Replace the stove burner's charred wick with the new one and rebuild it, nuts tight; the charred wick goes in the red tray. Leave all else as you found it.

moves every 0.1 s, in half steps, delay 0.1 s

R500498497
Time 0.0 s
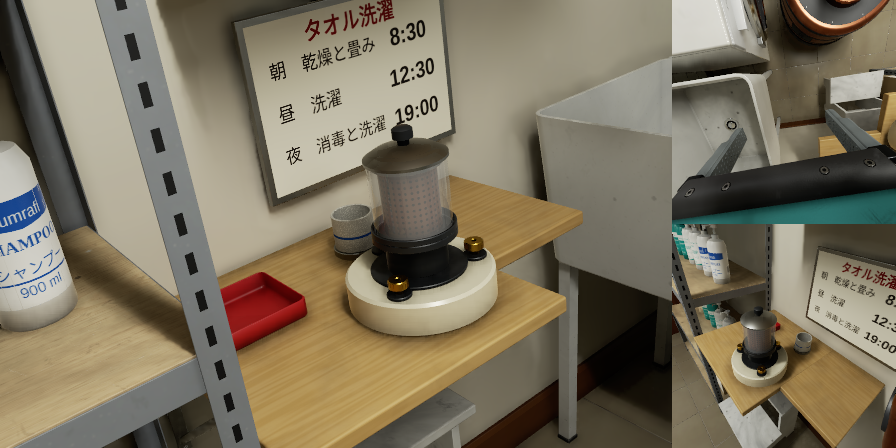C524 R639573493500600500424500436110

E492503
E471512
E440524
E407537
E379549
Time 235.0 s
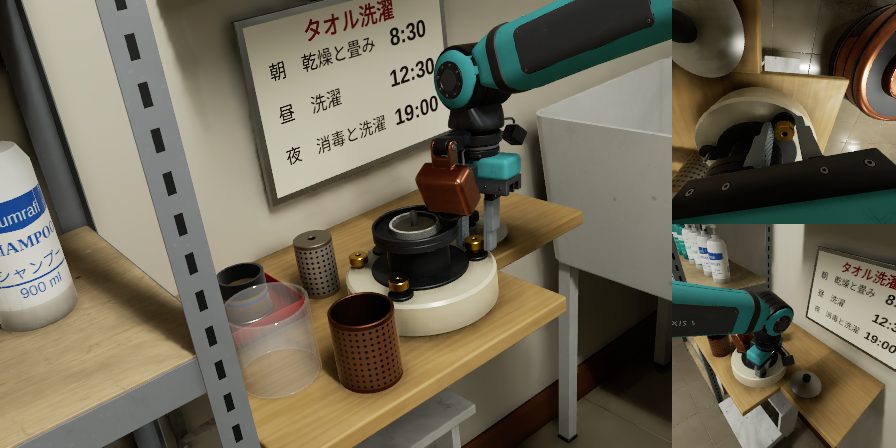C524 R533615471491599489580500440031

R502498496500592500500
R503498495500624500500
R505498494500632500500
R504498493500632500500
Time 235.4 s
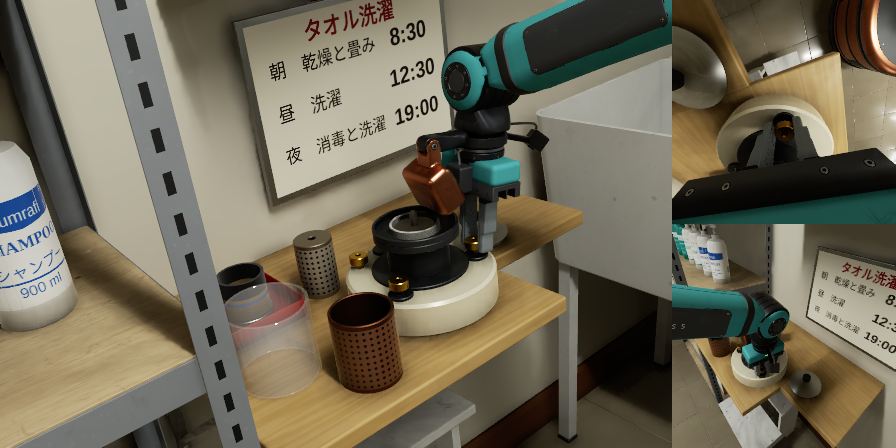C524 R533615471488599494549500413025

R502498492500630500500
R501498492500626500500
R502498494500624500500
R500498494500604500500
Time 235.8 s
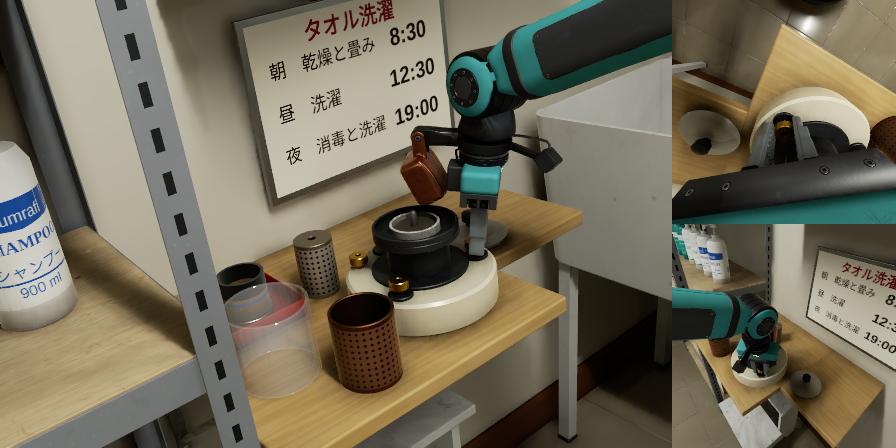C524 R533615470487599505465500406025

R502498495500566500500
R502498496500512500510
R503498497500452500506
R503498500500410500500
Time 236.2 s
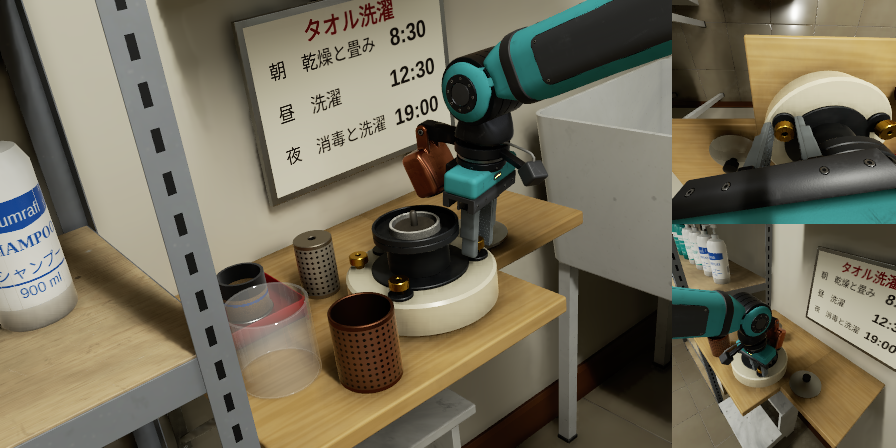C524 R533615470490599509437500422034

R502498503500386500500
R502498504500378500500
R501498502498372501500
R500498502498370500500
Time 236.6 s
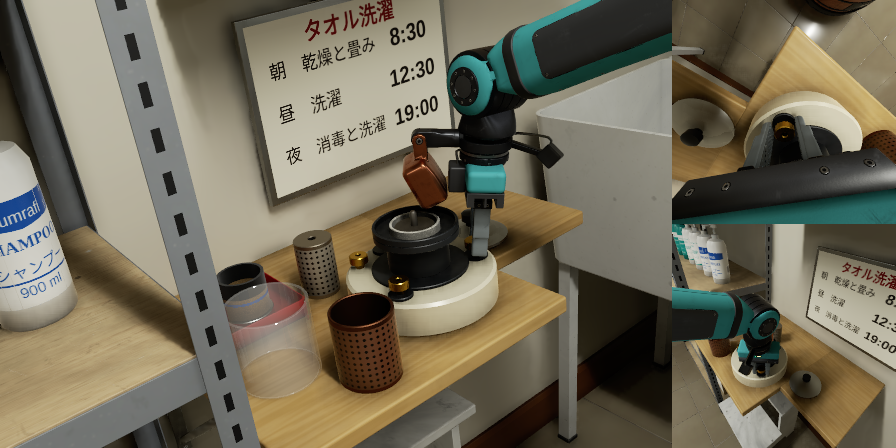C524 R534615470487599501499500400031

R500496504500368502500
R499498504499368502500
R499498502500400500500
R498498499500446500485
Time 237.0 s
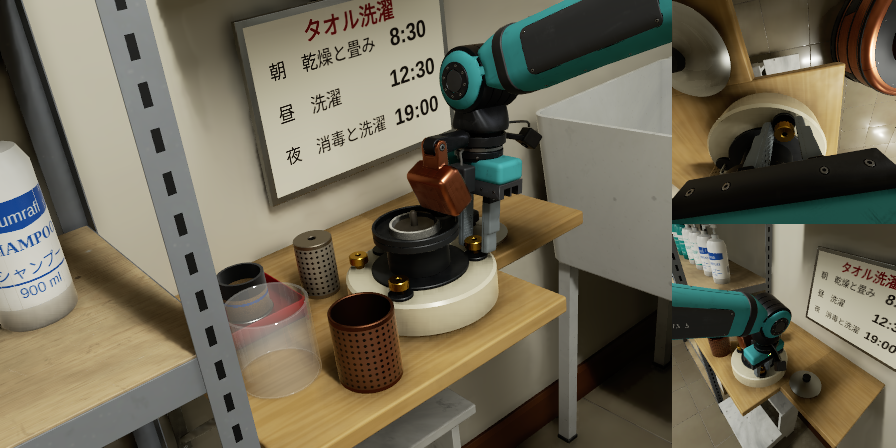C524 R533615471490599491569500428031

R500498497500516500500
R502498496500576500500
R503498495500616500500
R504498493500630500500
